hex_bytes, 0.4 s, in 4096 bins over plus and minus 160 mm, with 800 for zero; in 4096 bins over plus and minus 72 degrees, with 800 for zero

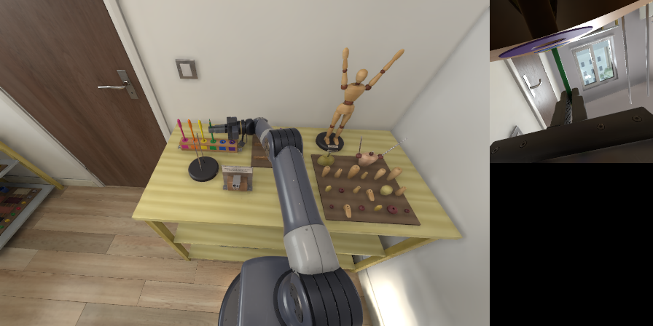R -152 537 650, -99 -1 -11, 11 0 -99, 6. Base. Head 4 50. Camera 662, 0 77 64, 100 0 0

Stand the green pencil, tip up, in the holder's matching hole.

8B37F6806800800800FF1800800800800800
